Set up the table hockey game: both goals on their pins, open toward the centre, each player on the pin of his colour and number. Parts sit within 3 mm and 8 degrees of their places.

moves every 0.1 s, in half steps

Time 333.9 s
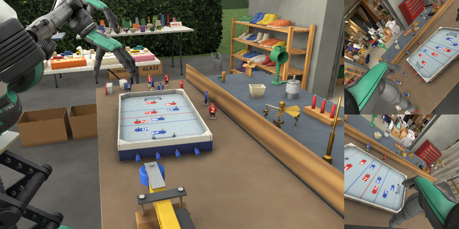C523 R451551470500600500600500500096t515488623i521606624m504606625r487607622l472604602e421517385 L420526564500600500400500500096t515512623i521394624m504394625r487393622l472396602e349546577

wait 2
Li501500500r500511501l500502501
Li502500500m501500500r500542494l502524507
Li502500500m502500500r502563467l506554496
Lr503551448l507561468
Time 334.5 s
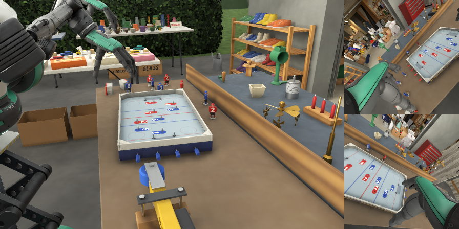C523 R451551470500600500600500500096t515488623i521606624m504606625r487607622l472604602e421517385 L420526564500600500400500500096t515512623i523395624m505394625r488437613l474423609e349546577

Lr502523457l505539455
Ll501510465
Ll500499484
Li501502501r500499495
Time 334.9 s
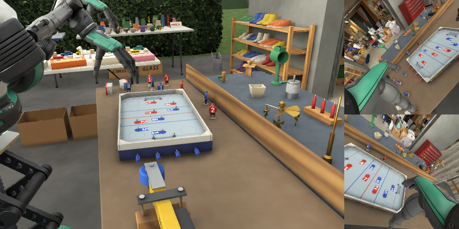C523 R451551470500600500600500500096t515488623i521606624m504606625r487607622l472604602e421517385 L420526564500600500400500500096t515512623i523394624m506394625r490460571l478461563e349546577

R504500493 L500504504t500495501i500506501m500505500l501500497
R508500480 L502514514502502501500i500506501
R516500461500502500500 L502526526504510500500t500495501m500505500e488518501
R523500442 L503538538507520499500t500494501i500501500m500501500e485524499
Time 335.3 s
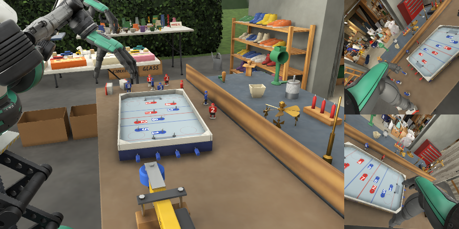C523 R452551465500600500600500499096t515488623i521606624m504606625r487607622l472604602e421518381 L420529567500600501400500503092t515507624i523401625m506399625r490460566l479461560e347548576

R530500419500504500500 L507552551513528497500t500499500m500502500e474532498
R536500399 L508568563515534497500e469530495
R534500385500504500500 L509576570516540495500t500501500
R531500379499506502500 L509578574518542496500
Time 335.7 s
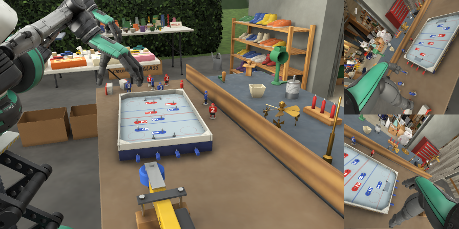C523 R460551445501600501600499496096t515488623i521606624m504606625r487607622l472604602e417522363 L422543581503599510404500527090t515506624i523401625m506400625r490460566l479461560e341554575

R526500376499506502500 L507580578519544494500
R519500375500506500500 L507582578518544491500
R513500374500506500500 L507580578517544489500
R509500374498506499500 L507580578515544488500
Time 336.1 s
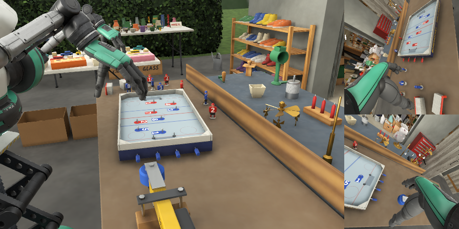C523 R464551417500600501600500492096t515488623i521606624m504606625r487607622l472604602e406529344 L424561598514597520418500557090t515505625i523401625m506400625r490460566l479461560e337558574

R501502375497506501500e428524429 L505580577515542488500e502500501
R494502376499506502500e423524436 L506580575514540487500
R488500375500506500500e418530440 L505572565513538489500
R481502375500506500500e417530451 L505562556510534489500
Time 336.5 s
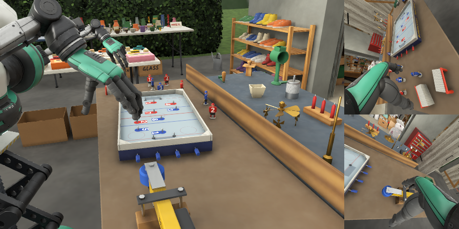C523 R463552390500600501599500487096t515488623i521606624m504606625r487607622l472604602e390535329 L426578614529593522438501579090t515505625i523401625m506400625r490460566l479461560e340558575

R476504377499506502500 L504550545509526491500
R471506382499506502500 L502542535506518492500
R471506395 L501532525505510496500
R473506412500504500500 L500524513
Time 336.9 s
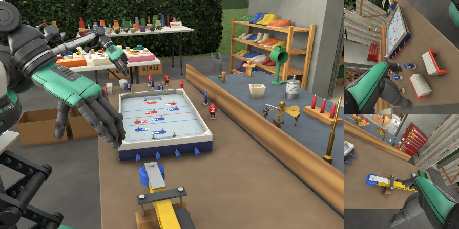C523 R458553364500600500599500484096t515488623i521606624m504606625r487607622l472604602e371541322 L427587622538590521451500587090t515505625i523401625m506400625r490460566l479461560e345557576

R478508437 L501516507
R485510459 L501512503500500500500
R493508478
hold
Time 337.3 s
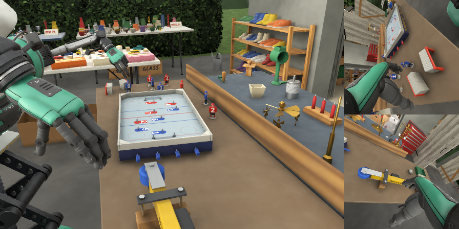C523 R454555354500600500598500482096t515488623i521606624m504606625r487607622l472604602e363544320 L427590622538590521451500587090t515505625i523401625m506400625r490460566l479461560e345557576

hold
L500500500
L497506496
L496514494
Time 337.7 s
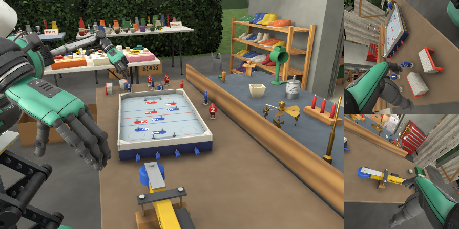C523 R454555354500600500598500482096t515488623i521606624m504606625r487607622l472604602e363544320 L427591622538590521451500587090t515505625i523401625m506400625r490460566l479461560e345557576

L495524493
L496534494
L498538495
L497538496t500498500i500502500m500503500
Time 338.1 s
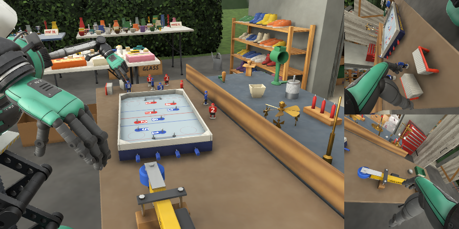C523 R454555354500600500598500482096t515488623i521606624m504606625r487607622l472604602e363544320 L427599621538590521451500587089t515505625i523401626m506401625r490460566l479461560e343559575

L498530499t500492500i500508500m500508500
R498500499 L498522499t500489500i500511500m500512500
L500514500t500490500i500511500m501512500
L500508500t500490500i500511500m501512500
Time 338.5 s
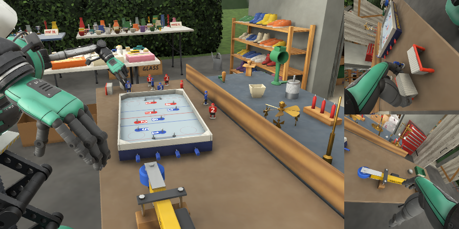C523 R454555354500600500598500482096t515488623i521606624m504606625r487607622l472604602e363544320 L427603621538590521451500587067t515495625i523413626m506413625r490460566l479461560e342560575

Lt500502500i500506500m500504500
Lt500493500i500501500m500502500r500500499l500500499
Lt501483500i500503500m500504499r500500497l500500497
Lt502476499i500506500m500507499
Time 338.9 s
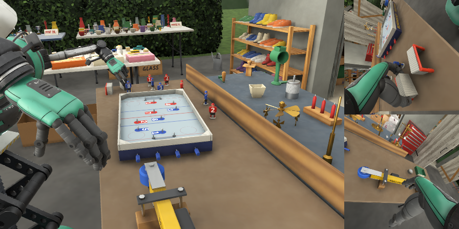C523 R454555354500600500598500482096t515488623i521606624m504606625r487607622l472604602e363544320 L426603621538590521451500587066t515494625i523414626m506414625r490460564l479461558e342560575

Li500508500m500508499r500500497l501500497
Lt502479498i499510499m500511498r500500497l501499497
hold
Lr500500497l500500498
Lr500500497l500500498
hold
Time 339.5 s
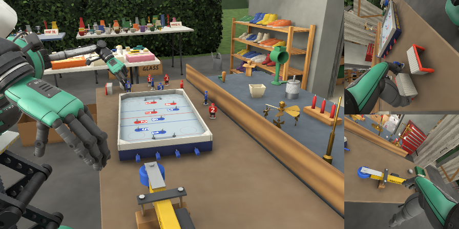C523 R454555354500600500598500482096t515488623i521606624m504606625r487607622l472604602e363544320 L426603621538590521451500587065t515494624i523414625m507414625r490460559l479460553e342560575

Lm499510499r500499497l500499498
L499498502501500498500e502520496
Le507536495
Li500510500r500499499l500499499e510534494
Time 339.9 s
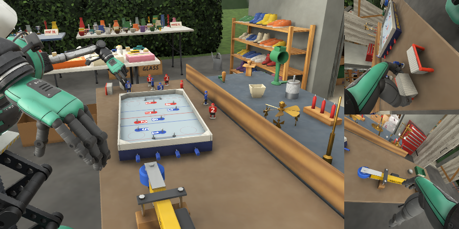C523 R454555354500600500598500482096t515488623i521606624m504606625r487607622l472604602e363544320 L426603621538590522451500587065t516494624i523414625m506414625r490459557l478459552e343564574

Le512530495
Le514532494
Lr499499499e517534493
R500498500 L500498500e518532491
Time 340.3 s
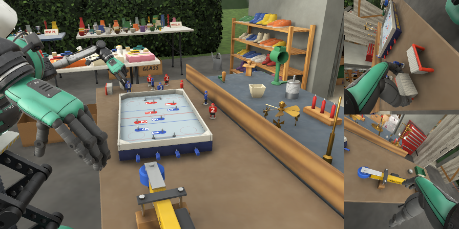C523 R454555354500600500598500482096t515488623i521606624m504606625r487607622l472604602e363544320 L426603621538590522451500587065t516494624i524414625m506414625r490458556l478458551e346571573

L499498502e521532490
Le523532490
Le525530490
L500498500e528528490
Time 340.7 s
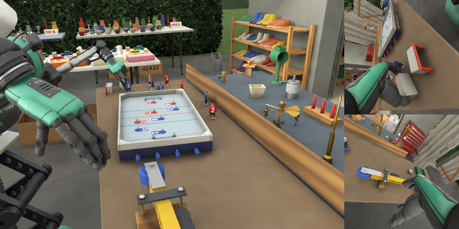C523 R454555354500600500598500482096t515488623i521606624m504606625r487607622l472604602e363544320 L426603621538590521451500587065t516494624i524414625m506414625r489458556l478458551e351578571

Le531528489
Le533526488
L499498502e534524486
L499490502e523510494
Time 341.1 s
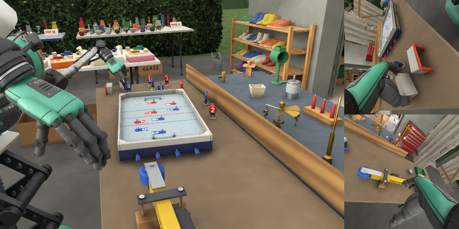C523 R454555354500600500598500482096t515488623i521606624m504606625r487607622l472604602e363544320 L426603621538590521451500587065t516494624i524414625m506414625r489458556l478458551e358584568

L500478500e503492504
L502456496500496500500e486478511
L505432491500490500500e486476513
L513412480500486500500
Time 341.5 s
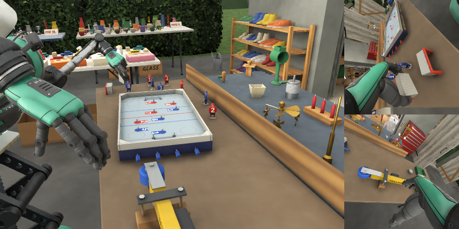C523 R454555354500600500598500482096t515488623i521606624m504606625r487607622l472604602e363544320 L427592620537590523447500585065t516494624i524414625m506414625r489458556l478458551e357581570

L525400464500482500500
L541402442500478500500
L552416421500478500500
L560436405498478499500
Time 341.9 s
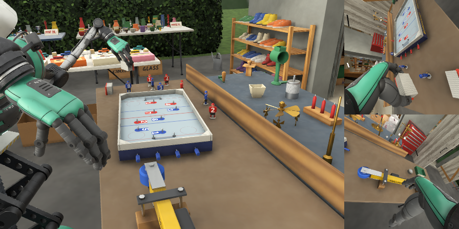C523 R454555354500600500598500482096t515488623i521606624m504606625r487607622l472604602e363544320 L436573606532590529434499575065t516494624i524414625m506414625r489458556l478458551e359578571

L566456394499476497500
L568476386499476497500
L566490381498476499500
L564498380498478499500
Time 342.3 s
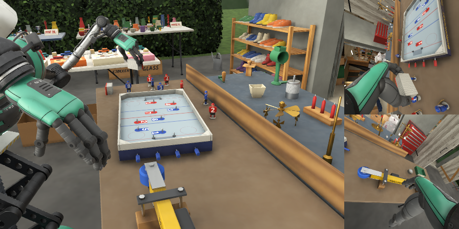C523 R454555354500600500598500482096t515488623i521606624m504606625r487607622l472604602e363544320 L450568582526590535421499562065t516494624i524414625m506414625r489458556l478458551e361579570

L561506381499478497500
L558510379499476497500
L557512376498476499500e525442517
L546512393498480499500e525428517
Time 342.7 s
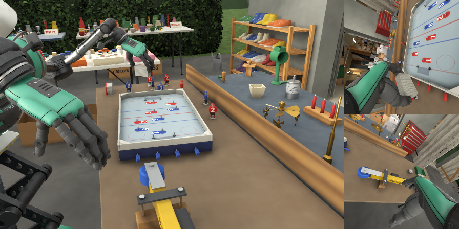C523 R454555354500600500598500482096t515488623i521606624m504606625r487607622l472604602e363544320 L463569556520590539412499547065t516493624i524414625m506414625r489458556l478458551e365570573

L531510426499488497500e512426515
L521508450498492499500e511442510
L517506459498492499500e528482499
L518502460499490497500
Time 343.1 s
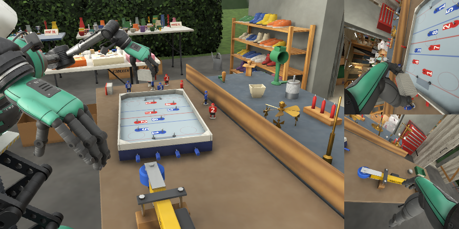C523 R454555354500600500598500482096t515488623i521606624m504606625r487607622l472604602e363545320 L467571545517590540408499540065t516494624i524414625m506414625r489458556l478458551e369558575

L520506452498490499500
L530508425498486499500
L539510394500482500500e615550438
L542510375500478500500e624536420
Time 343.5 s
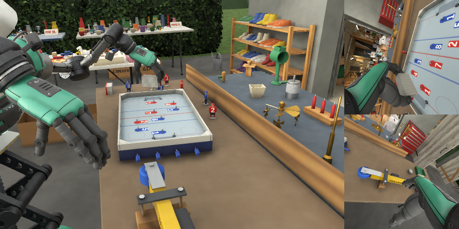C523 R454555354500600500598500482096t515488623i521606624m504606625r487607622l472604602e363544320 L474573527512590541404500529065t516494624i524414625m506414625r489458556l478458551e388569566

L538508369501476498500t500479498m500511498r500499500
L534510369501476498500
L533510371500476500500
L531512370500478500500
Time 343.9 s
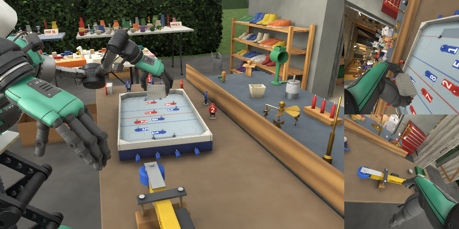C523 R454555354500600500598500482096t515488623i521606624m504606625r487607622l472604602e363544320 L481575499504590543401499511065t515494624i524414625m506414625r490457556l478458551e411573545

L527512368501478498500
L522514370499478497500e558470392
L519514371498478499500e549444404
L517514385498480499500e540440410
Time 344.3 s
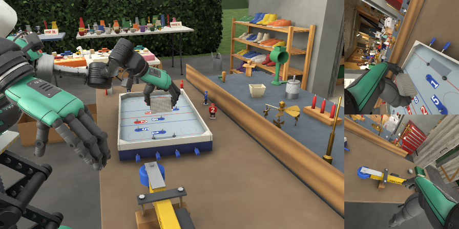C523 R454555354500600500598500482096t515488623i521606624m504606625r487607622l472604602e363544320 L486578471497590544400500494065t515494624i524414625m506414625r490457556l478458551e425567521

L513514401498482499500e527452413
L510514420498486499500e515460427
L505512437498490499500e509464444
L502514461e506474467
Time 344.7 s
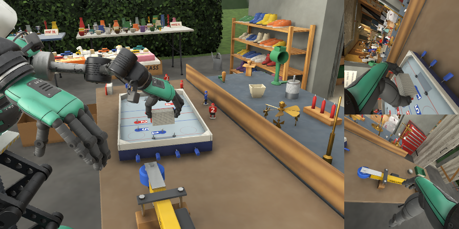C523 R454555354500600500598500482096t515488623i521606624m504606625r487607622l472604602e363544320 L487581454493590543401500484065t515494624i524414625m506414625r490457556l478458551e429557505

L502516479e503488486
L502514492e502494496
L499512497e501494503
hold
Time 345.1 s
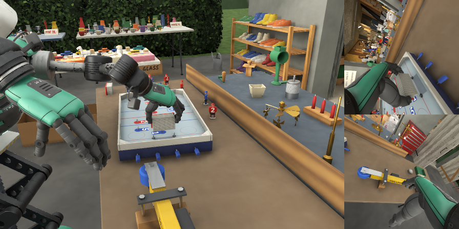C523 R454555354500600500598500482096t515488623i521606624m504606625r487607622l472604602e363544320 L488584452493590543401500484065t515494624i524414625m506414625r490457556l478458551e429555503

hold
hold
hold
L501506498499498502500
L503512495501498503500e500494491
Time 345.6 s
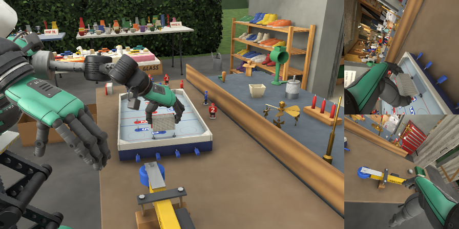C523 R454555354500600500598500482096t515488623i521606624m504606625r487607622l472604602e363544320 L488584452493590543401500483065t515494624i524414625m506414625r490457556l478458551e429555503

L502516492e500490491
L501516494e500492496
L501514498
L500514500499498502500
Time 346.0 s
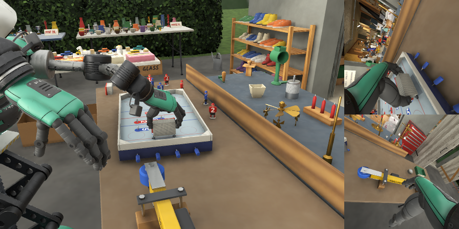C523 R454555354500600500598500482096t515488623i521606624m504606625r487607622l472604602e363544320 L488588451492590543401499483065t515494624i524414625m506414625r490457556l478458551e429554502

L500514500
L500514500500500500500
L500514500
L500514500
